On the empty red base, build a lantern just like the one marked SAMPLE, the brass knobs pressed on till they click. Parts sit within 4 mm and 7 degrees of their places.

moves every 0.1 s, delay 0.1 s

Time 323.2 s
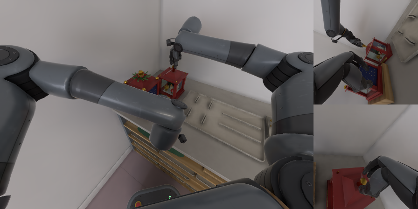C546 R523569409502600502483498599034t517521623i526572625m506572624r487540566e586533314 L500591337468576556466546418017t517477624i525431625m506456575r487460567e426526301

R515475490500512499500t500501500i500499500m500499500r500500501e506486493
R527489481499515499500e517491486
R537504474499516499500
R542512471499515499500
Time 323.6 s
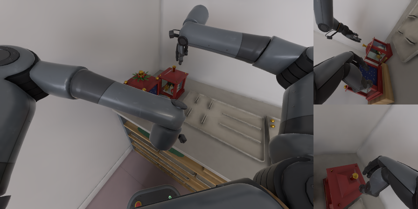C546 R532563403503600501502499600032t517523624i526571625m506571624r487540567e590529311 L500591337468576556466546418017t517477624i525431625m506456575r487460567e426526302

R543514470498515499500
R542514470498515499500
R541514470498515499500
R541514470499515499500
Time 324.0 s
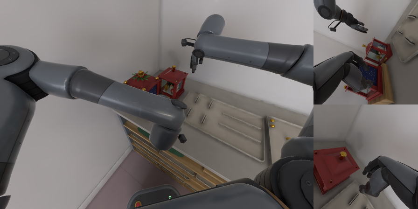C546 R550568390504600499524500597032t517522624i526571625m506571624r487540567e603528299 L500591337468576556466546418017t517477624i525431625m506456575r487460567e426526301

R542514470499515499500
R543514470498515499500
R542514471498515499500
R541514471498515499500
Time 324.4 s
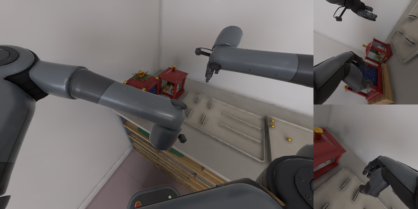C546 R569575377504600497546501589032t517522624i526571625m506571624r487540567e612527285 L500591337468576556466546418017t517477624i525431625m506456575r487460567e426526302

R541513471498515499500
R542513471499515499500
R542514471499515499500
R541514471498515499500
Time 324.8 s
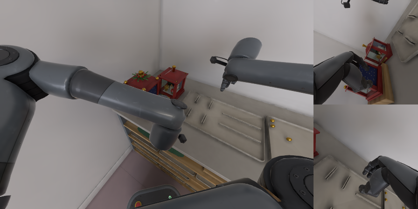C546 R587581364504600495565502576032t517522624i526571625m506571624r487540567e616525270 L500591337468576556466546418017t517477624i525431625m506456575r487460567e426526301

R541513471498515499500
R542513471499515499500
R542513470499515499500e500496472
R542514470499515500500
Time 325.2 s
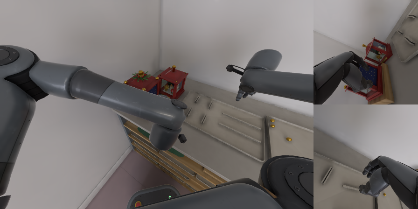C546 R606587351503600492580502560032t517522624i526571625m506571624r487540567e617522257 L500591337468576556466546418017t517477624i525431625m506456575r487460567e426526301

R541514471499515500500
R542514471498515499500
R542513471498515499500
R542513471499515499500
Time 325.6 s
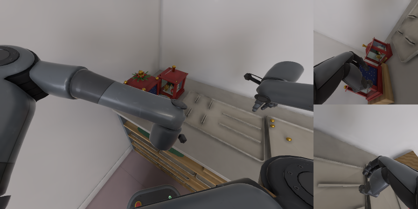C546 R624593338502599490592503540032t517522624i526571625m506571624r487540567e616520246 L500591337468576556466546418017t517477624i525431625m506456575r487460567e426526302

R542513471499515499500
R542513471499515499500
R542513471499515499500e498500492
R542514471499515499500
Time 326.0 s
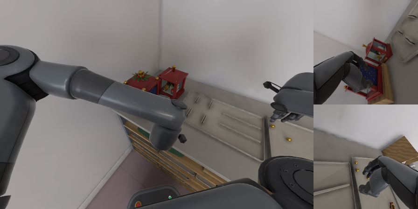C546 R643599325500599488598502518032t517522624i526571625m506571624r487540567e614518241 L500591337468576556466546418017t517477624i525431625m506456575r487460567e426526302

R541514471499515499500
R539518473499515498500
R534522477499515499500
R521523485499513499500
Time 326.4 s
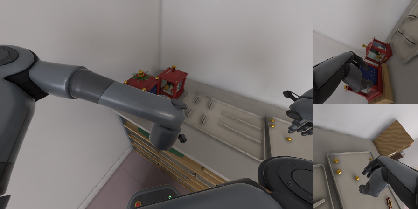C546 R660606313498599487600501495032t517522624i526571625m506571624r487540567e614517240 L500590337468576556466546418017t517477624i525431625m506456575r487460567e426526302

R509521493499509499500
R502513498
hold
hold
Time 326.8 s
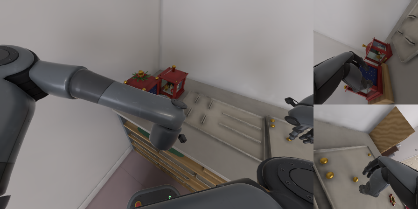C546 R664614310497599486599500484032t517522624i526571625m506571624r487540567e616519245 L500591337468576556466546418017t517477624i525431625m506456575r487460567e426526301

hold
hold
hold
hold
R501506505500501500500
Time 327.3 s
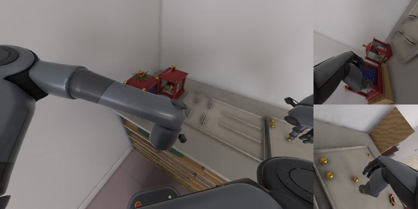C546 R664613310498599486599500485032t517522624i526571625m506571624r487540567e616519245 L500591337468576556466546418017t517477624i525431625m506456575r487460567e426526301

R502512509
R502515510
R502515508t500502500i500498500m500498500
R501513504t501504500r500500499
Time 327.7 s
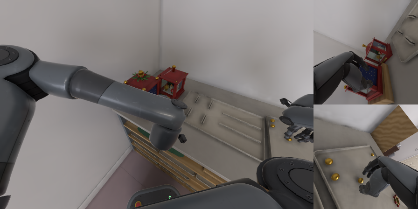C546 R665618314497599486599500484032t517522624i526571625m506571624r487540567e617521249 L500591337468576556466546418017t517477624i525431625m506456575r487460567e426526301

R500510501501500499500t500502500r500499500
Rt500503500i500498500m500499500r500500499
Rt500499500i500501500r500500501
hold
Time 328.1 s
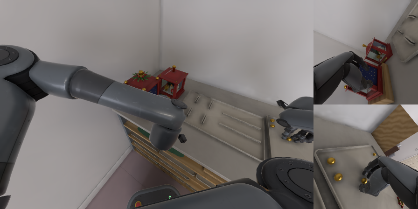C546 R666621315499599487599499484027t517526624i525569625m506569624r487540566e618522253 L500590337468576556466546418017t517477624i525431625m506456575r487460567e426526302

R499503500t500502500i500497500m500498500
Rt500505500i500496500m500495500
hold
Rt500504500i500495500m500495500r500500499
